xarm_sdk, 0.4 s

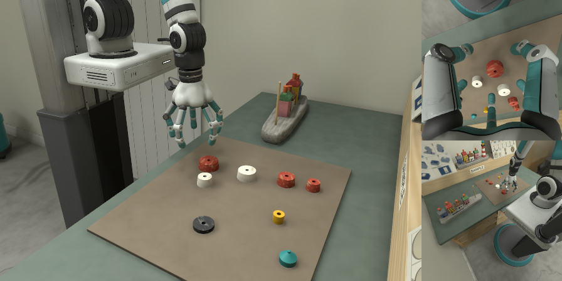R 383 -90 922, 6 2 -100, 97 22 6, 112, tips 0 -64 146, 61 -20 147, 38 52 146, -37 51 146, -60 -19 146. Base. Camera 741 -794 1292, -36 82 -44, 91 41 1
arm.set_servo_cartesian([383.2, -89.7, 922.1, 176.7, -0.2, 102.8])
arm.set_gripper_position(600)
arm.move_thumb(0.0, -63.7, 146.5)
arm.move_index(60.9, -19.6, 146.5)
arm.move_middle(37.8, 51.8, 146.4)
arm.move_ring(-37.5, 51.2, 146.2)
arm.move_little(-60.4, -19.4, 146.0)
base.move(0.0, 0.0, 0.0)

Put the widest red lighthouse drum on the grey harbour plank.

arm.set_servo_cartesian([379.6, -101.8, 908.6, 176.7, -0.1, 100.9])
arm.set_gripper_position(603)
arm.move_thumb(0.0, -63.9, 146.5)
arm.move_index(61.3, -19.8, 146.5)
arm.move_middle(37.9, 52.4, 146.3)
arm.move_ring(-37.7, 51.4, 146.2)
arm.move_little(-60.8, -19.4, 146.0)
base.move(-0.1, 0.2, 0.0)
